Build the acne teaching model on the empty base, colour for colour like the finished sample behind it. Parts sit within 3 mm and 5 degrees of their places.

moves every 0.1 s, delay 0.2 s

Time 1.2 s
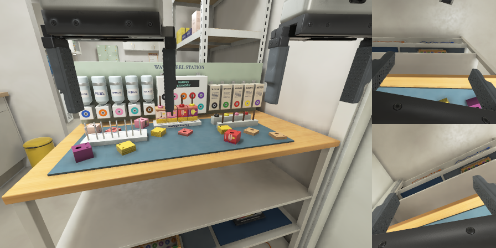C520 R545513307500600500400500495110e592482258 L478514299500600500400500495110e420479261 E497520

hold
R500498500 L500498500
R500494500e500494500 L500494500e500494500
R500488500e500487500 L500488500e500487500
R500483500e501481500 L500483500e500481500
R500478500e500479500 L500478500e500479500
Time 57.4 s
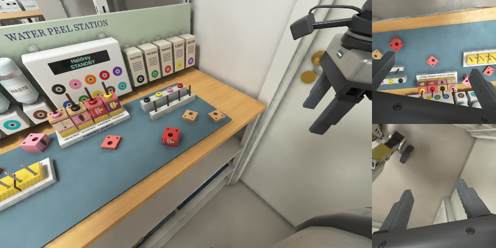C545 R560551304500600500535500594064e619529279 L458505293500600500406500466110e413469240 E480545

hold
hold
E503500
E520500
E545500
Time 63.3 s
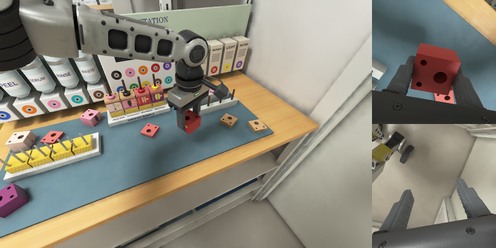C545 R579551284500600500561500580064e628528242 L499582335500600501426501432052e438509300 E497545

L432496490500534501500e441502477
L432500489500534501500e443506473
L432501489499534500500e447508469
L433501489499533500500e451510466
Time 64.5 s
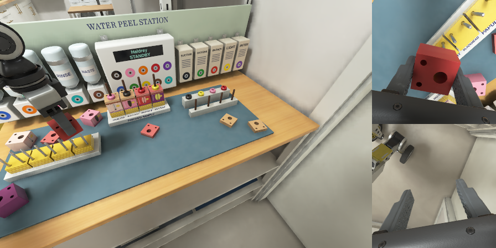C545 R579551284500600500561500580064e628529242 L411576321501600500430500571052e375519256 E497545

L460505492500521501500
L477509495500513501500
L490511498
L498508500
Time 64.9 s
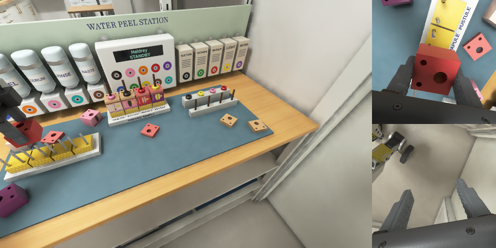C545 R579551284500600500561500580064e628529242 L391578317500600500459500591052e371523247 E497545

L500503501
hold
hold
L500501501
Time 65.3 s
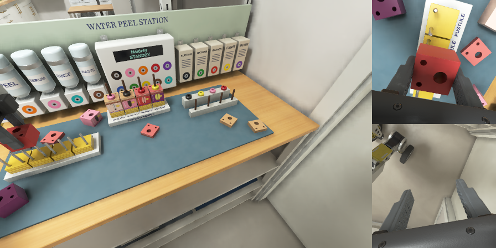C545 R579551284500600500561500580064e628528242 L390581317500600500461500592052e371524247 E497545

L500503501
L500505501
L500507500500501500500
L500510500
L500513500
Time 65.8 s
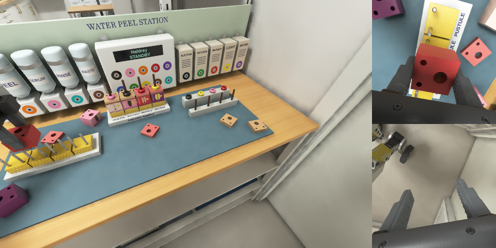C545 R579551284500600500561500580064e628528242 L390582317500600500461500592052e371524247 E497545

L500519500e501500503
L500524500
L500522500
L500516500
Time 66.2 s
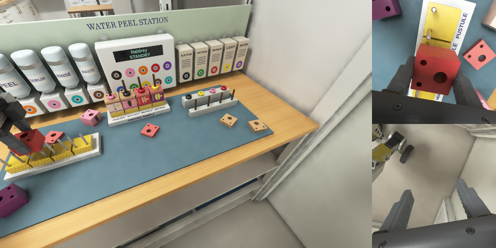C545 R579551284500600500561500580064e628528242 L390589317500600500462500593052e371525248 E497545

L500508500
hold
hold
L500500500500500500512
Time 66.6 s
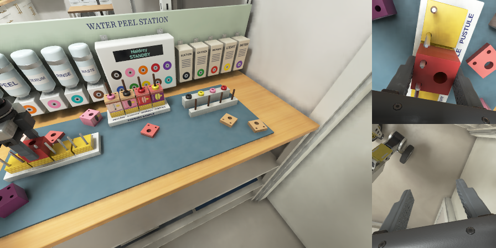C545 R579551284500600500561500580064e628528242 L390594317500600500462500592052e371525249 E497545

L500498500
L500491500
L501481500
L501469502500499500500
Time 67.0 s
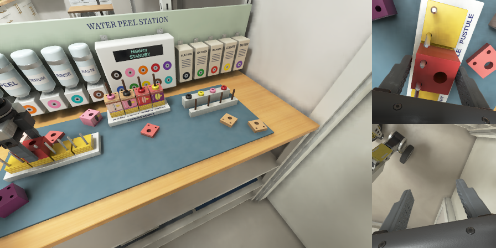C545 R579551284500600500561500580064e628528242 L390593317500600500462500592064e372525248 E497545

L501464505500497500500
L505472516500492500500
L510486528499485500504
L514498542499477500500e519485544
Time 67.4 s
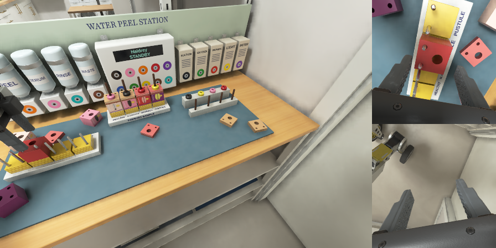C545 R579551284500600500561500580064e628528243 L391580320500600501457499590064e372522250 E497545

L518504553500471500500e526487551
L519513558501468500500e533495556
L520523557501469500500
L518530554500470500500
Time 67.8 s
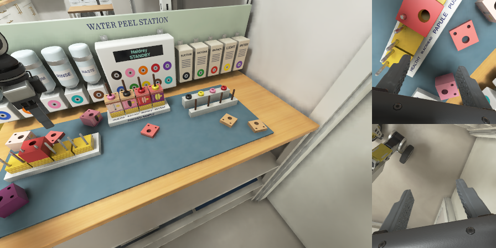C545 R579551284500600500561500580064e628529242 L398582341500600499426500567068e383518271 E497545

L517532549501473500500
L512527536501480500500
L507518523501487501500
L503509511
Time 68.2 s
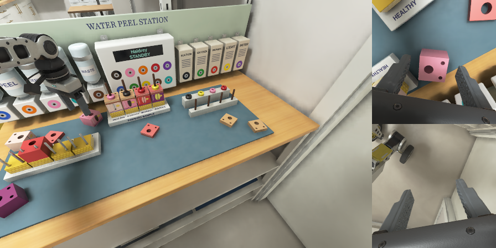C545 R579551284500600500561500580064e628528242 L405594360501600499406501534068e400526289 E497545

hold
hold
L499500500500500500500
hold
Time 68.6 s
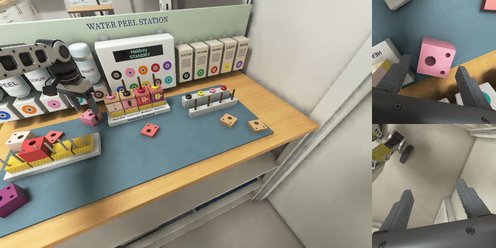C545 R579551284500600500561500580064e628528242 L406596363500600500404500529068e404528292 E497545

hold
L499512500
L499523501
L499526501
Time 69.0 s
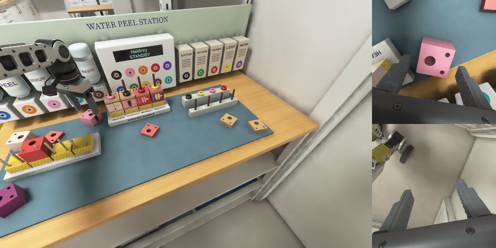C545 R579551284500600500561500580064e628528243 L405597363500600500404500529068e404529293 E497545

L500520501
L500511500
L500503500500500500476
hold
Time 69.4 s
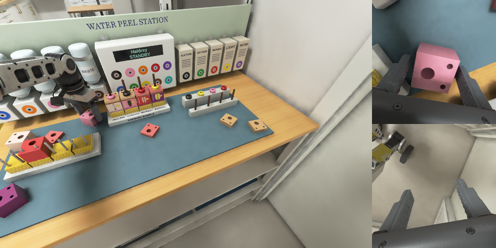C545 R579551284500600500561500580064e628528242 L405606363500600500404500529068e406534293 E497545

hold
hold
L500498500
L500488499500498500500e497489499
L500476497500495500490
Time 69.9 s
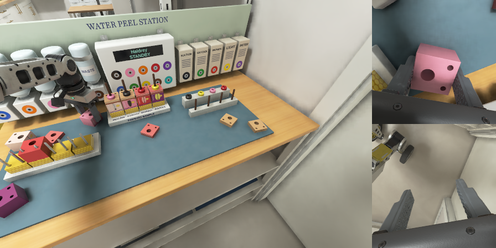C545 R579551284500600500561500580064e628528242 L405606363500600500404500529052e406534293 E497545

L499460492501487500500
L499450485500477500500
L498446480500468499500
L499452476499462499500e480469478
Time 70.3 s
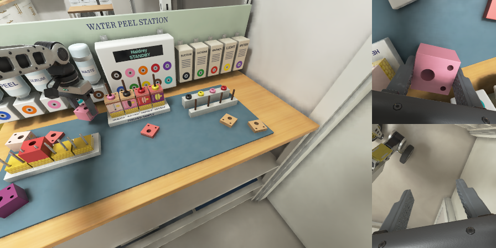C545 R579551284500600500561500580064e628528242 L405591360500600500401500511052e400524289 E497545

L499468475499460500500
L499484474499460500500
L498495475500460500500
L498499475500459500500e484493479
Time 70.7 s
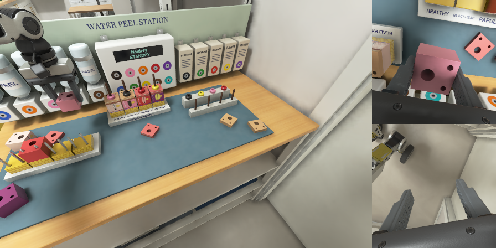C545 R579551284500600500561500580064e628528242 L404576350500600500410500456052e391514279 E497545

L498500475500459500500e485494479
L499500475499460499500e486496479
L499500475499460499500e486501480
L499500475499460500500e485506479
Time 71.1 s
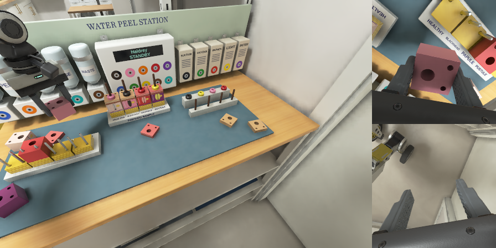C545 R579551284500600500561500580064e628528242 L404576339500600500450500413052e384512270 E497545

L499499475500460500500
L498500475500460500500
L498502477500463500500
L499504481499469500500
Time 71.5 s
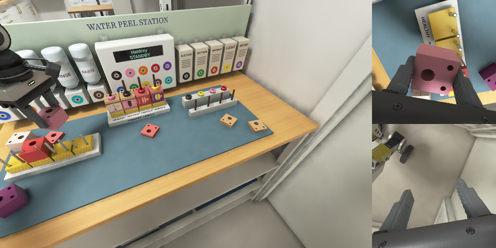C545 R579551284500600500561500580064e628529242 L403576329500600500506500400052e378515261 E497545

L499508487499479500500
L500511494500489500500
L500508498
hold
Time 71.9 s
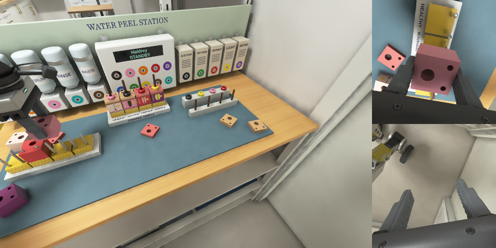C545 R579551284500600500561500580064e628529242 L403579323500600500538500407052e375517256 E497545

L500500500
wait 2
L500502500
L500504500
L500506499
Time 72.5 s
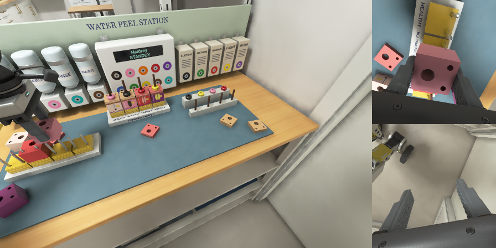C545 R579551284500600500561500580064e628529242 L403581323500600500538500408052e375517256 E497545

L500507499
L500510500
L500514500
L500520500
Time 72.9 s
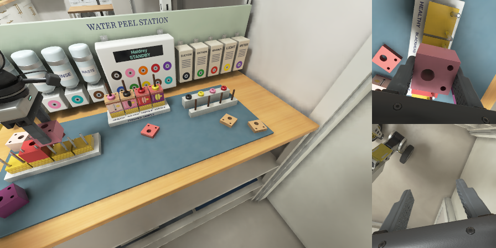C545 R579551284500600500561500580064e628529242 L403584322500600500538500408052e375518256 E497545

L500524500
L500522500
L500515500
L500507500
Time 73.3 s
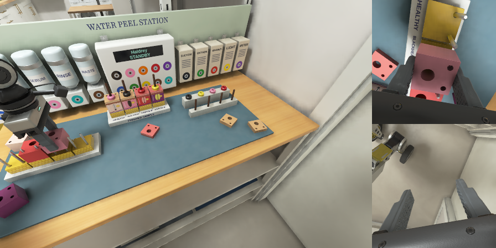C545 R579551284500600500561500580064e628529242 L403593322500600500538500408052e375521258 E497545

L500502500
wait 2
L500501500500500500512
L500499500
L500489500
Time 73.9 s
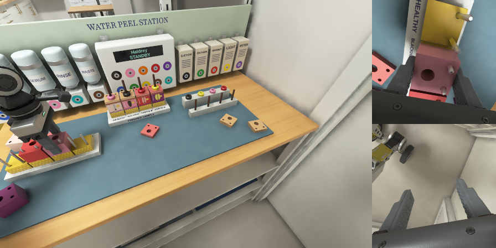C545 R579551284500600500561500580064e628529242 L403595322500600500538500408052e375521258 E497545

L500477500
L498467497500503500500
L495465493499507500500
L489475483500516500500
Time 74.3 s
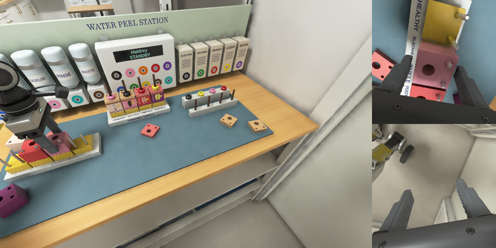C545 R579551284500600500561500580064e628529242 L403589322500600500538500407064e375520256 E497545

L482490471500526500504
L478498462500533500500
L477501458500537500500
L478509455500539500500
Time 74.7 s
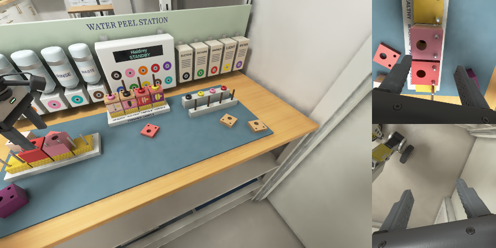C545 R579552284500600500561500580064e628529242 L398580315500600500516500401068e372521248 E497545

L481517454499539500500
L485528457499536501500e503529456
L488535464500531501500
L493530477500520500500
